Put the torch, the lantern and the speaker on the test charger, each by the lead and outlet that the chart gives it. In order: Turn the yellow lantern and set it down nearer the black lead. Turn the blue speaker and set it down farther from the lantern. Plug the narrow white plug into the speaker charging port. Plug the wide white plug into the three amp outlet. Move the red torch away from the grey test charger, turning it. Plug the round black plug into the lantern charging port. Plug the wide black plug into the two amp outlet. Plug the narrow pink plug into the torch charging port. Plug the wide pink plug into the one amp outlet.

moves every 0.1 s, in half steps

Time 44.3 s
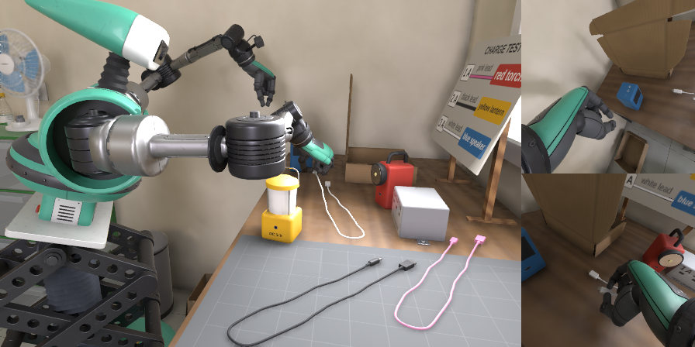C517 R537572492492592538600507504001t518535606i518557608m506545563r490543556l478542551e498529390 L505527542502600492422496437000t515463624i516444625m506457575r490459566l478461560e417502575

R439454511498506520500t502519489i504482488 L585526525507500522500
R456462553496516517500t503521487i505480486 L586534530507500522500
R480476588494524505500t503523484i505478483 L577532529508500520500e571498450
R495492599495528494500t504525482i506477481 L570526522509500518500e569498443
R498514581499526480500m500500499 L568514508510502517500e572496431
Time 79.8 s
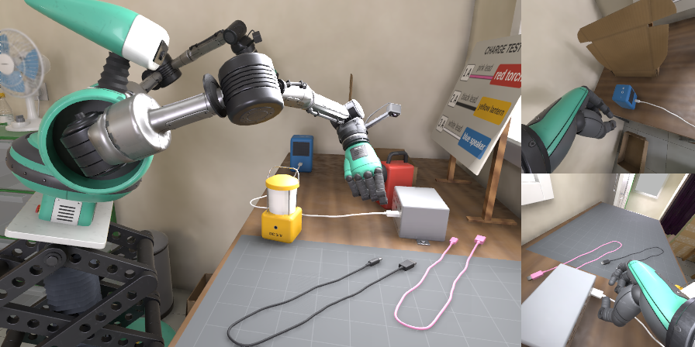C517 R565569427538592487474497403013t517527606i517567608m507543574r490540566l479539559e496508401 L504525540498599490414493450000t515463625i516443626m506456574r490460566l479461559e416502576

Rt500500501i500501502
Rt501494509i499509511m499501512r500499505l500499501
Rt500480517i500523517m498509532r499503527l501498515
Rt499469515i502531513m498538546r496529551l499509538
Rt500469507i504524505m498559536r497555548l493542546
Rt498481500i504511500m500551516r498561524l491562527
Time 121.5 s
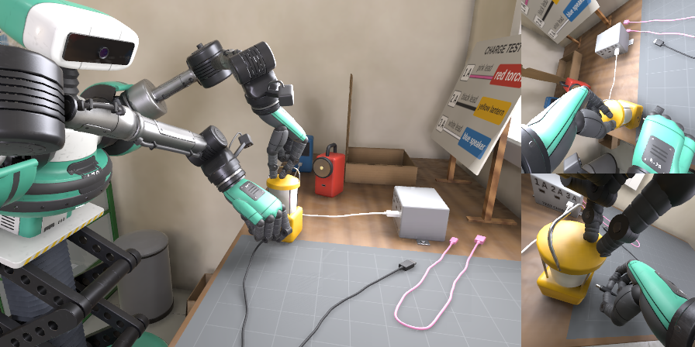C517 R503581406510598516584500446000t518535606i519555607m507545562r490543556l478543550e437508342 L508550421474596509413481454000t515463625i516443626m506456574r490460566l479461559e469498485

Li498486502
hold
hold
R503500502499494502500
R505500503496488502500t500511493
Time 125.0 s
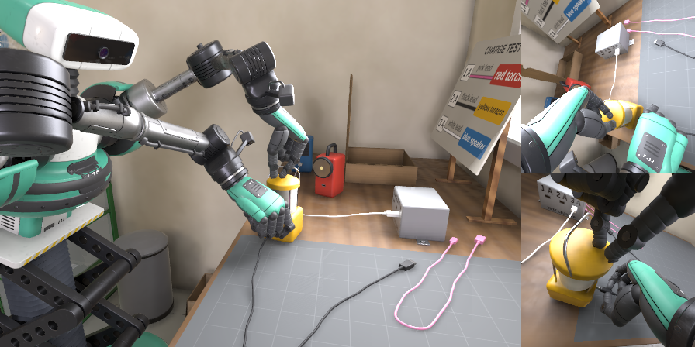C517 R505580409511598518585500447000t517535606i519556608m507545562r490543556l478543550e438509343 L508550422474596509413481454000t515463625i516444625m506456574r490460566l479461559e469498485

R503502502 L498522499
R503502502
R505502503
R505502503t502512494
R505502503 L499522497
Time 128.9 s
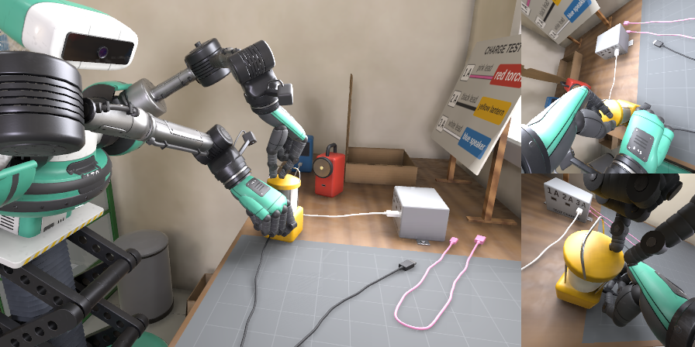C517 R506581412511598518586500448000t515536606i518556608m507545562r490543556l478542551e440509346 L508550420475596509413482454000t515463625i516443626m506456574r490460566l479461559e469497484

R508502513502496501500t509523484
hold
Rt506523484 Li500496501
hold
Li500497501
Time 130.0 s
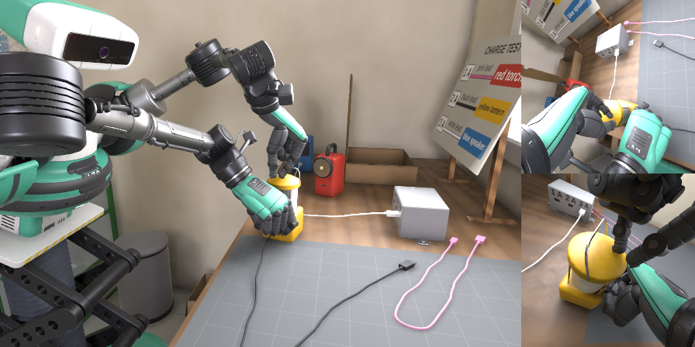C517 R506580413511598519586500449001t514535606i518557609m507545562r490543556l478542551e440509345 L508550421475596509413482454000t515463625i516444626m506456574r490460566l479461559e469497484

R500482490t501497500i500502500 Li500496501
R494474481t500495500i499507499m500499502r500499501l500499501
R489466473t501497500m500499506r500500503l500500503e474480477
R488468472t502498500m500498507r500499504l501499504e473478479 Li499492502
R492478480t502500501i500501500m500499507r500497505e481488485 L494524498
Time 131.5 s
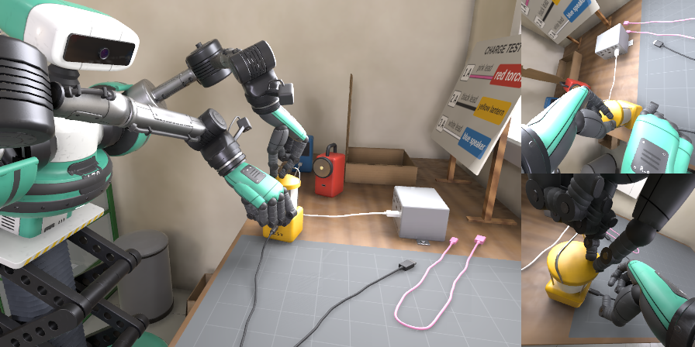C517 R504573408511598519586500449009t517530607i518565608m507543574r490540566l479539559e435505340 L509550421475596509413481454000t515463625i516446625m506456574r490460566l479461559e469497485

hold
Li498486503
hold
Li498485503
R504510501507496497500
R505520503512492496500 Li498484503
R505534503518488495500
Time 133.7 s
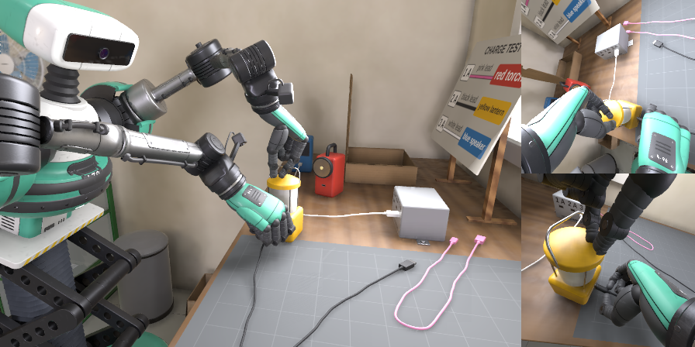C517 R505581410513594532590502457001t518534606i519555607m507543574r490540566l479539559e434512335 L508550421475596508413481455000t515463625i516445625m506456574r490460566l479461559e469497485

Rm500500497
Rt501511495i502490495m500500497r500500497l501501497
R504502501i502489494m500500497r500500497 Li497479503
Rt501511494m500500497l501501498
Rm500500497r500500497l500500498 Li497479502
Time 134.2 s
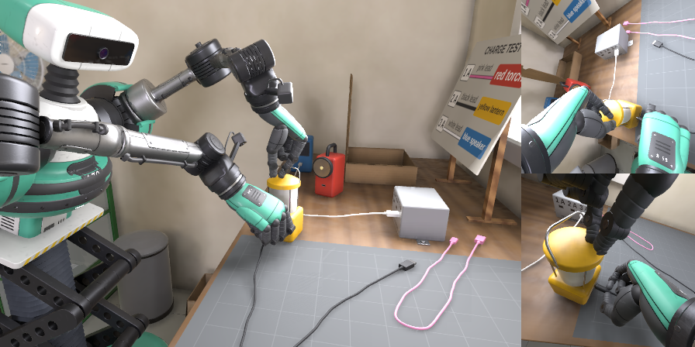C517 R505581410513594532590502457000t518535606i520555608m507543569r490540561l479540555e434512335 L508549421475596508413481455000t515463625i516445626m506456574r490460566l479461559e469497485

hold
Rm500500497r500501497l500500498
Li498479501
Rm500500497r500501498l500501498 Li498479501
Li498480500
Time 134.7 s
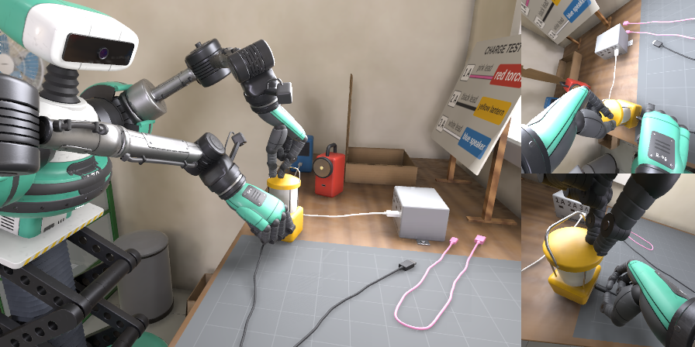C517 R505581410513594532590502457000t518535606i520555608m507543565r490541557l479540552e434512335 L508549421475596508413481455000t515463625i516445627m506456574r490460566l479461559e469497485

Li498483499
Rm500502499r500501499l500501500 Li499485499
Rt502515491i502486491 Li498486501
R504502505t503518489i503484489r499502499 L500520500i498486504
R505502506t503520487i503482487 L498518499
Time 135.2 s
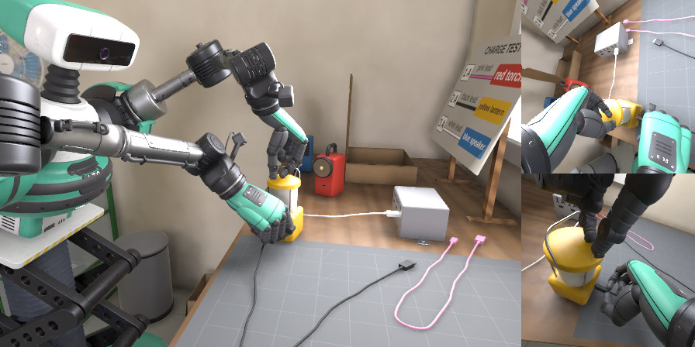C517 R505581410513594532590502457000t517535606i519555608m507545563r490542556l478542551e434512335 L508550421474596509413481455000t515463625i516443622m506456574r490460566l479461559e469498485

R506502509t504522485i505480485 Li498487506
Rt504524483i505479483 L499520497i498487505
R506502509 Li498488505
R507502507t504524484i505478483 L498524499
Li498488503
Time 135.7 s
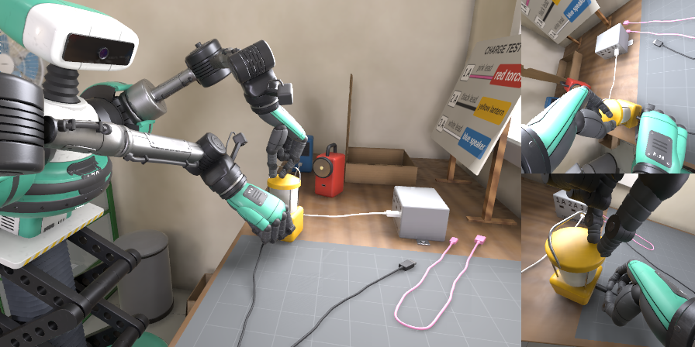C517 R505581410513594531590502457000t516538605i519554607m507545563r489543556l478542551e434513336 L508550421475596509413481454000t515463625i516442626m506456574r490460566l479461559e469497485

hold
R505500506500498500500 Li499489502
Li499490502
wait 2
Li499491502
hold
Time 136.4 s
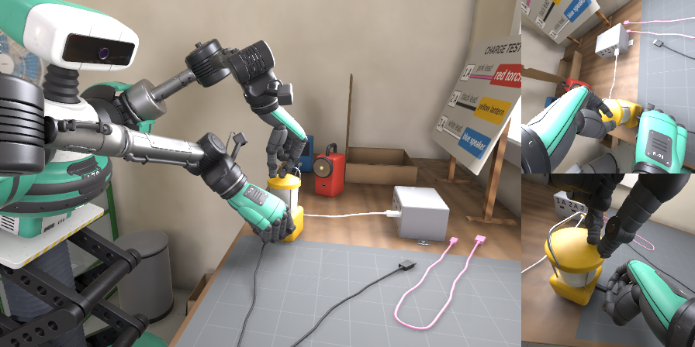C517 R505581410513594532590502457000t515538605i519554608m507545563r489543556l478542551e434513336 L508550421475596509413481454000t515463625i516442626m506456574r490460566l479461559e469497485

Li499492502
hold
Li499492502
Li499492502
Li499493502
Li499493501
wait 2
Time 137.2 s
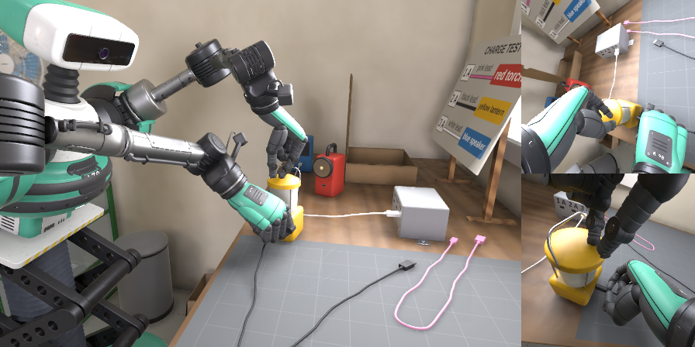C517 R505581411513594532590502457000t515538605i519554608m507545563r489543556l478542551e434513336 L508550421475596509413482454000t515463625i516442626m506456574r490460566l479461559e469497485

R503500502
R503500499500500500500 Li500494501
R503500499t504516490i504484488m500500502r500499502l501499501
Rt501502499i500499497m500499506r500499504l501499503
Rt501492502i499510500m500497508r501497507l501498507
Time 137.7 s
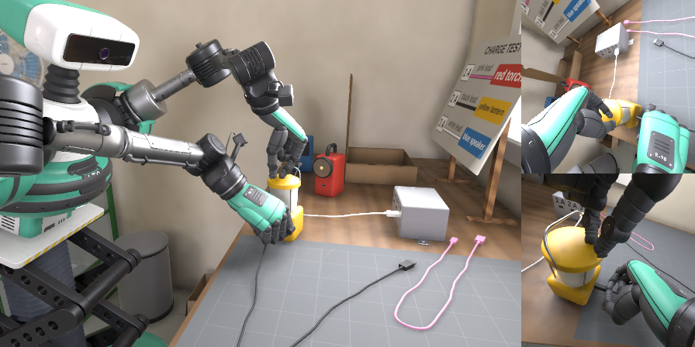C517 R505581410513594532590502457000t517539605i519553607m507545565r490542558l478541553e434513336 L508550421475596509413481454000t515463625i516443625m506456574r490460566l479461559e469497485

Rt501489503i499512501m499499508r500498507
Rt501489503i499511501r500499505 Li500494502
Rt500495501i499504501m500500502l500500502
Rt500500499m500500502r500500502 Li499494502
Ri500498500r500500501l500499501 L498520496
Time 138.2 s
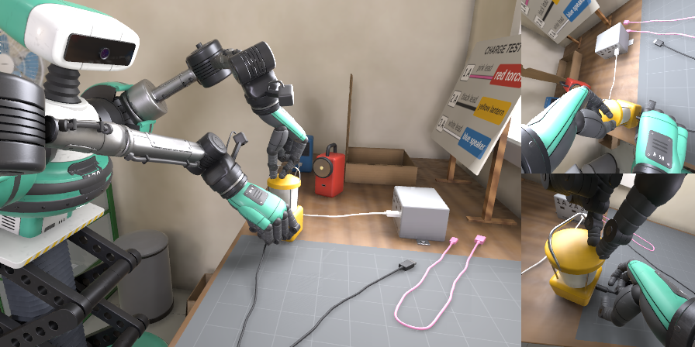C517 R506581411513594532590502457011t518528607i518566608m506543573r490540565l479540559e434513336 L508550421474596509413481454000t515463625i516444625m506456574r490460566l479461559e469497485

R501498498 L498508496
R501492498 L499494497
R500482493 L499480497
R496472488 L501462498t500502500i500495501
R490466483 L498442499t500504500i500499499e486476493
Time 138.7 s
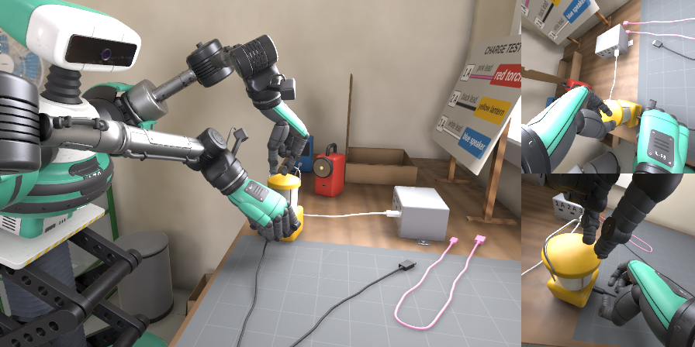C517 R505578409513594532590502457009t518529606i518564608m506543574r490540566l478539560e433511335 L508546420473596509413480455001t515463625i515438627m506456574r490460566l479461559e468497484

R488466482 L497432501i500502499e482472490
R492478487 L498452499i500502499
L500482500
hold
hold
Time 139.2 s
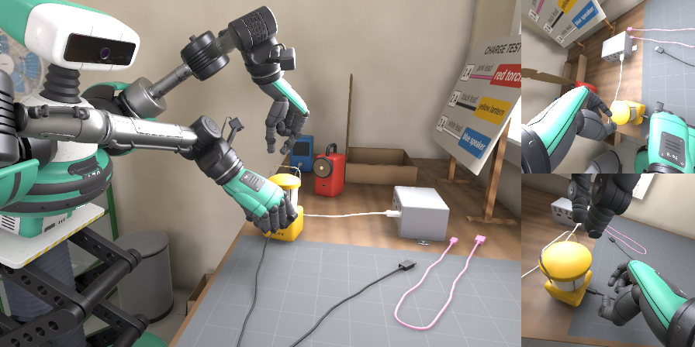C517 R504573407513594532590502457009t518529606i518564608m506543574r490540566l478539560e429510332 L508537420473596509413480455004t515467625i516440626m506456574r490460566l479461559e466493482

hold
hold
hold
R497500501
hold
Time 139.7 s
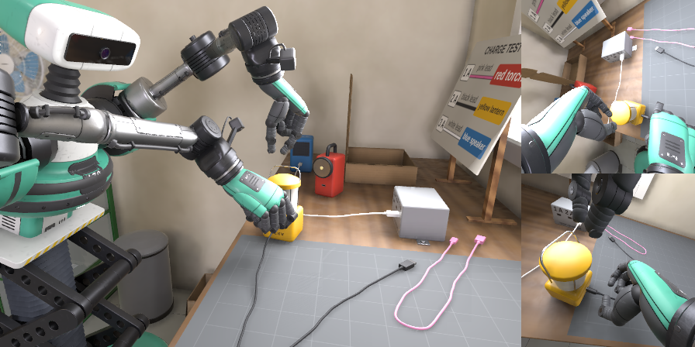C517 R504573407513594532590502457009t518529606i518564608m506543574r490540566l478539560e429510332 L508537420473596509413480455004t515467625i516440626m506456574r490460566l479461559e466493483

hold
R497500501
hold
hold
R495486487498504499500t499496500i499504500 L515480506498502499500t500498499i500502499
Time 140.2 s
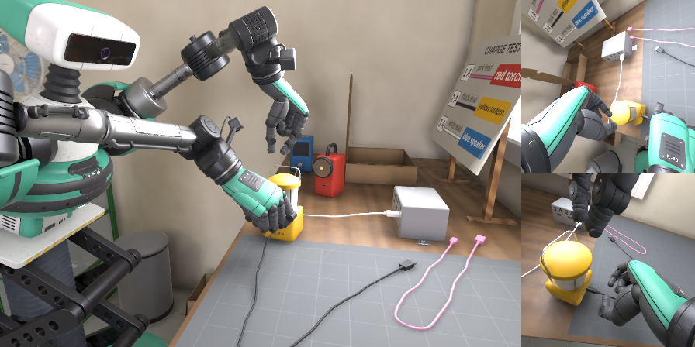C517 R503573407513594531590502457009t518529606i518564608m506543574r490540566l479539560e429509332 L508537420473596509413480455004t515467625i516440626m506456574r490460566l479461559e466493483

R489472470499508497500 L535460512495504497500t501490497i502510497m500500499r500500499l500500499
R481476443501518496500e457490470 L562460523490506490500t500497500i500503500m500500499r500500501l500500501
R478492419501526496500 L576476531486508488500t501494498i501506498r500500499l501500500
R483506401501530496500 L573494538486512488500t502483493i503517492m500500497r500500498l500499498
R494512396501530496500 L552500541486514488500t499500500i500501500m500500501r500501500l501500500
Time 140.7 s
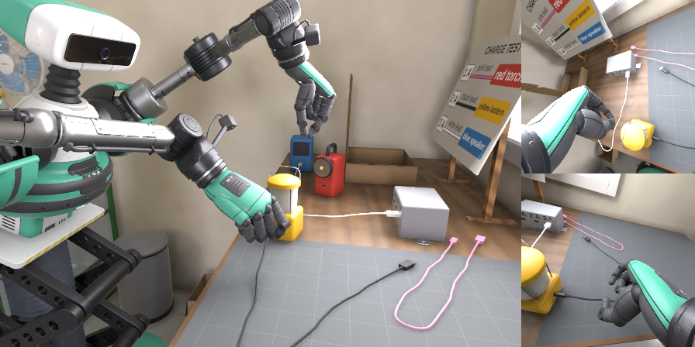C517 R500570388522593529580499441015t517526606i517568608m506543574r490540566l479539560e419510324 L524531427481598502409483463000t516458622i517448623m506456572r490460564l479460558e467493488

R510510398501532498500 L510498541490514490500t500498500i500502500m500500497r500500497l500500498e498494574
R523504404502530501500 L473490539493514493500t500501501i500499501m500500497l500500498
R528494427502522501500 L452486530496512495500t500503501i500497501m500500502r500500502l500500501
R525496454502514501500 L452490520499508497500m500500502r500500502l500500502
R516496480502508501500 L470494508500504500500i499497501m500500502r500500502
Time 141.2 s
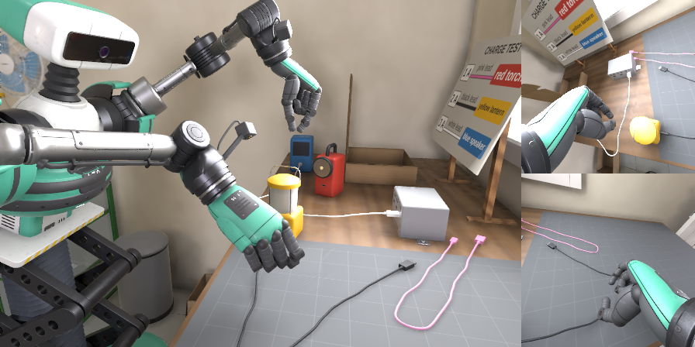C517 R505570371527593526568500427015t517526606i517568608m506543574r490540566l479539560e413513320 L518529434486599499405486473000t515462624i517445625m506456573r490460565l479461559e465492504

Lm500500501r500500501l500500501
R502498501
Lm500500501
hold
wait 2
B504501505
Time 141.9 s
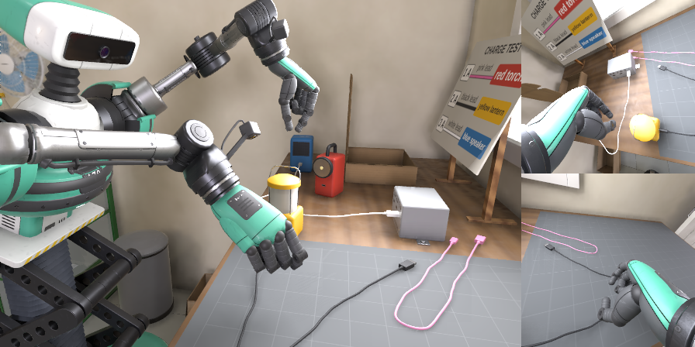C517 R506570370527593526567501426015t517526606i517568608m506543574r490540566l479539560e413513320 L517529435486599499405486473000t515463624i516443626m506457574r490460566l478461560e465491505

B510504513
B518507523
L507504505 B524510531
B529512539
B532513543
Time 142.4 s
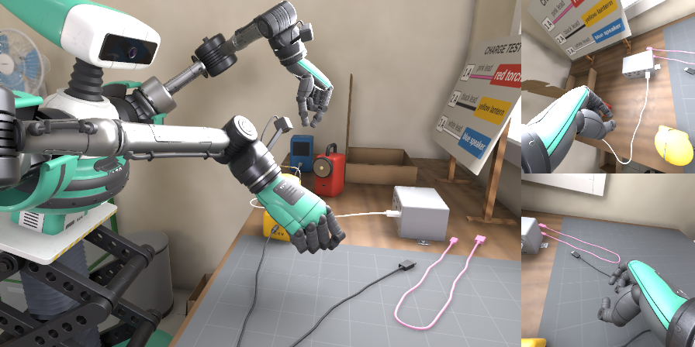C517 R524570386524593528574501433015t517526606i517568608m506543574r490540566l479539560e433513326 L529529452486599498408486464000t515463624i516443626m506457574r490460566l478461560e469492515

B534514545
B533513544
B530513541
B526510535
B521508527
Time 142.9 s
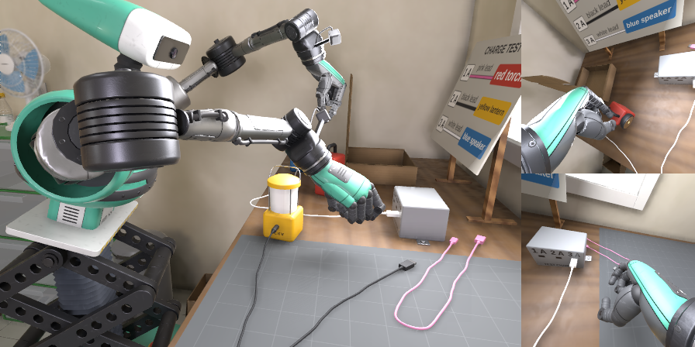C517 R547570412520593531583501444015t517526606i517568608m506543574r490540566l479539560e466513340 L542529478486599495414486451000t515463624i516443626m506457574r490460566l478461560e474492532

B514505517
B506503508
hold
hold
hold
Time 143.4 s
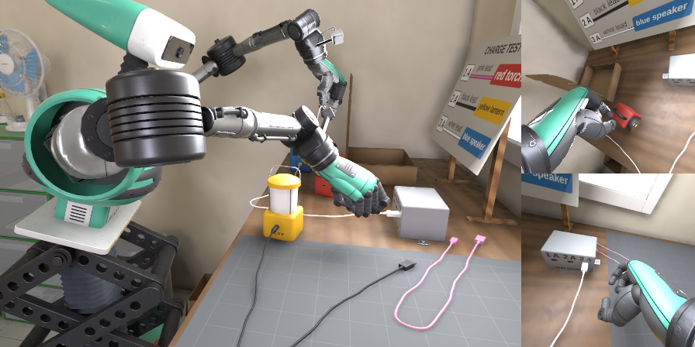C517 R549570416520593532584501445015t517526606i517568608m506543574r490540566l479539560e473513344 L543528482487599495415486449000t515463624i516443626m506457574r490460566l478461560e475491536

hold
hold
hold
hold
R504504476500510500500 L488496514499504497500
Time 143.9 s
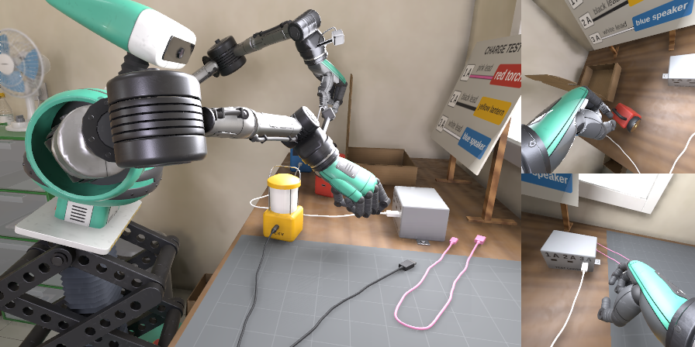C517 R549570416520593532584501445015t517526606i517568608m506543574r490540566l479539560e473513344 L543529482486599495415486450000t515463624i516443626m506457574r490460566l478461560e475491536

R513508453503520499500 L477492530496510495500
R516506431503530499500 L465488544494514491500
R517500422503534499500 L460488548492514490500
R519498416501536498500 L456490550492514490500
R518500418501534498500 L457490548494516491500
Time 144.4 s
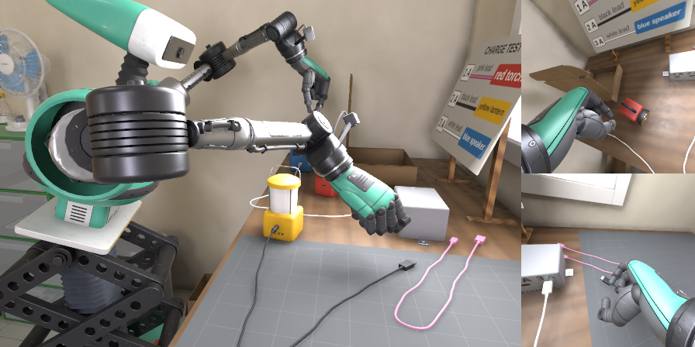C517 R555571398528592527566502425015t517526606i517568608m506543574r490540566l479539560e469516340 L534526492494599491409491461000t515463624i516443626m506457574r490460566l478461560e466494552

R516510428501530498500e487504491 L463492543496514492500
R513520443501524498500 L470494533495510494500
R509524465501516498500 L482496519495506497500
R503524482 L490498510
L498498503
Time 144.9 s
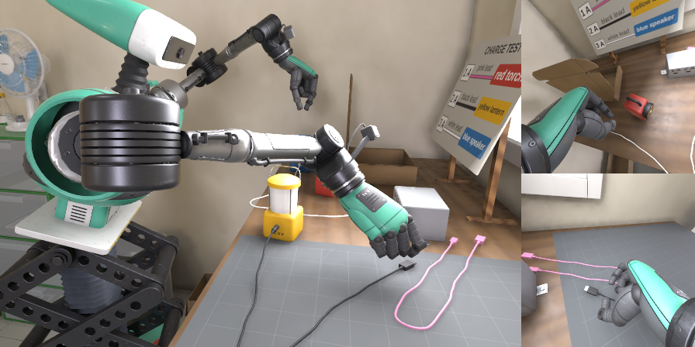C517 R557575387533591524554503416015t517526606i517568608m506543574r490540566l479539560e467517339 L529525498498599488406494467000t515463624i516443626m506457574r490460566l478461560e458499562

R498506499
hold
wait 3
R500498500
R502496501
hold
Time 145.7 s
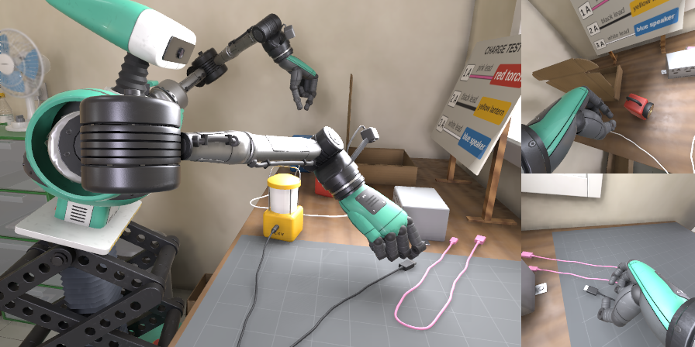C517 R557576387533591524554502416015t517526606i517568608m506543574r490540566l479539560e467518339 L529525498498599489406494467000t515463624i516443626m506457574r490460566l478461560e458499562

R502498501
hold
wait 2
R506508502
R515516506
R523526509
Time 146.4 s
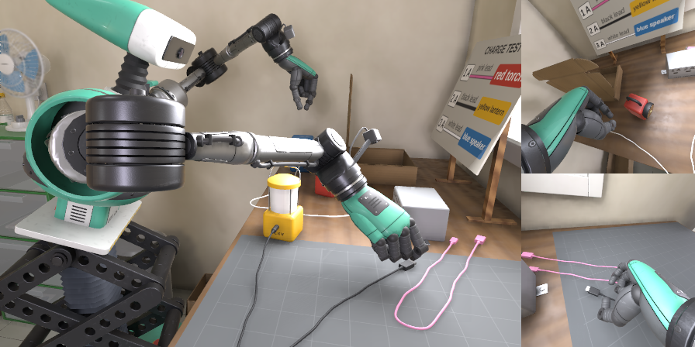C517 R559577388533591524554502416015t517526606i517568608m506543574r490540566l479539560e469518340 L529525498498599489406494467000t515463624i516443626m506457574r490460566l478461560e458499562

R528532509
R524538507
R517540504
R508532503
R502522501
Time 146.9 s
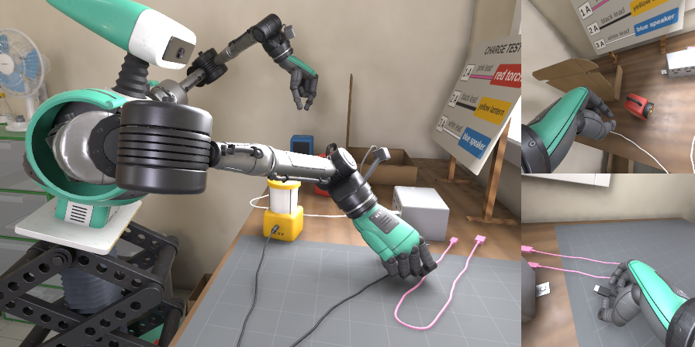C517 R564586390533591524554502416015t517526606i517568608m506543574r490540566l479539560e474520343 L529525498498599489406494467000t515463624i516443626m506457574r490460566l478461560e458499562

R500514500
R498512499
Ri500501500
hold
hold
Rt500499501
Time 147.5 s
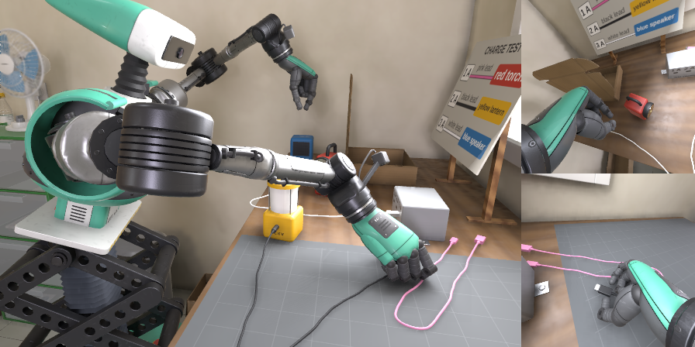C517 R564587389534591524554502416015t517526606i517568607m506543574r490540566l479539560e474521344 L529525498498599489406494467000t515463624i516443626m506457574r490460566l478461560e458499562

Ri499501502
hold
R500506500
Rt500504500i500496501
Rt500505500
R497506501i500496501
Ri500495500
Rt500502500
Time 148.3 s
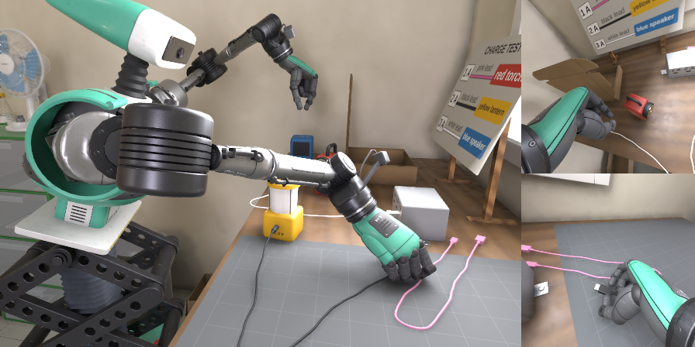C517 R564587389534591524554502416008t517531606i518564607m506543574r490540566l479539560e474521343 L529525498498599489406494467000t515463624i516443626m506457574r490460566l478461560e458499562

Ri500495500
R499506502t500502500i500496500
Rt500503500i500496500
Rt500503500i500496500
Rt500500499i500499500
Rt501502498i501496498m500500497r500500498l501501498
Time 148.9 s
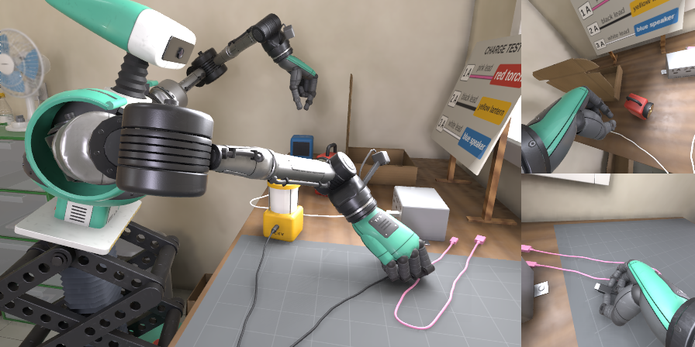C517 R564587389534591524554502416005t517532606i518561607m506543574r490540566l479539560e474521344 L529525498498599489406494467000t515463624i516443626m506457574r490460566l478461560e458499562

Rt501503498r500500497
R499508502t500503499m500500497r500500497l501500497
R499510502m500500497r500500497l500500497
Rm500500497r500500497
Rm500500497r500500497l500500498
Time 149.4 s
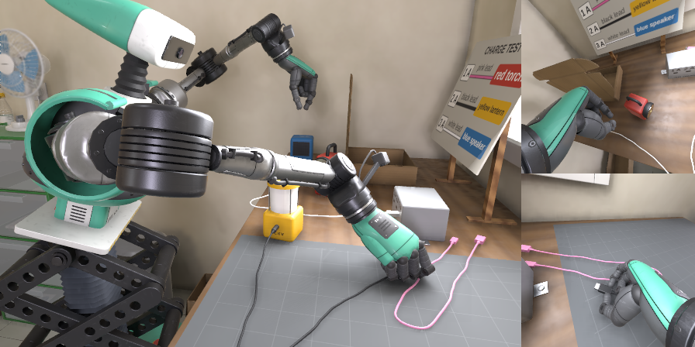C517 R564588389534591524554502416004t518533606i519561607m506543569r490540561l479540555e474521344 L529525498498599489406494467000t515463624i516443626m506457574r490460566l478461560e458499562

Rm500500497r500501497l500501498
hold
Rm500501498l500501498
Rt500504499i500495499m500501498r500501499
Rt500507497i501492497
Rt501510496i502490496r500501499l500501499
R499502502m500500499r500501498
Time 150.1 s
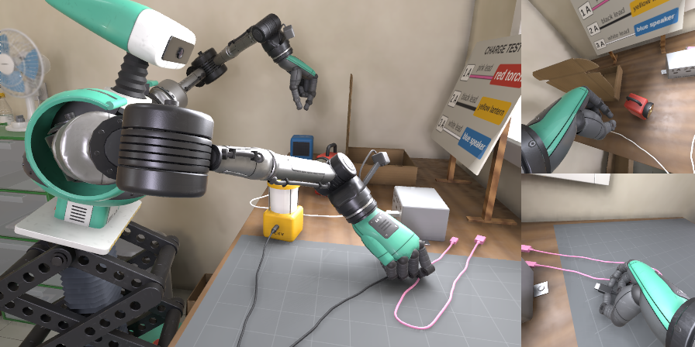C517 R564587389534591523554502416004t518533606i518561607m506544565r490542558l478541552e474521344 L529525498498599489406494467000t515463624i516443626m506457574r490460566l478461560e458499562

R499494502m500501498
R501488503i501489495r499501499l500500499
R499480502t501509496i501491496e497486501
R499476502t500505498i501494498r500501499 Le496492499
R500476500t500504498i501495498
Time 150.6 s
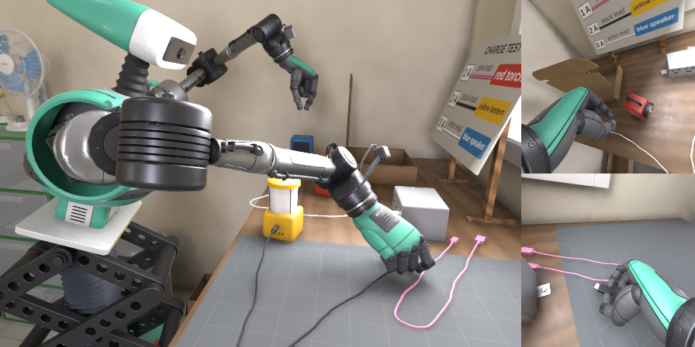C517 R564584390533591524554502416004t518533606i519560608m506545563r490543556l478542551e474519344 L529525498498599489406494467000t515463624i516443626m506457574r490460566l478461560e458499562

R500474500
R498476499
hold
R500494500
hold
hold
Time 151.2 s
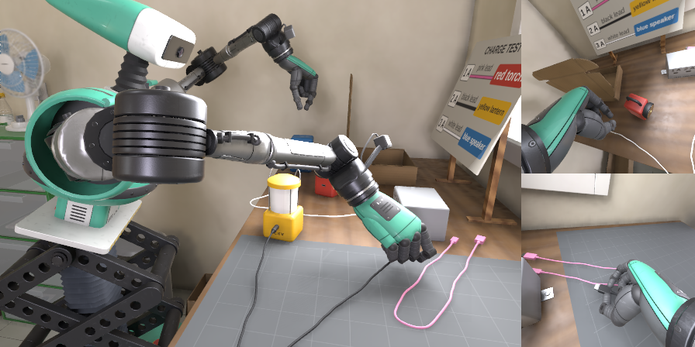C517 R564580390533591524554502416005t518533606i518560608m506545563r490543556l478542551e473517343 L529525498498599489406494467000t515463624i516443626m506457574r490460566l478461560e457498562

R488474514499506502500t500508496i501492496m500499501r500500501l501500501
R476450532499512502500t501512494i502489494
R458442561499522504500t501513493i502487493
R448454583498530506500t501516492i503485491m500500499r500500499
R451464602497536508500t502518490i504483489l500500499
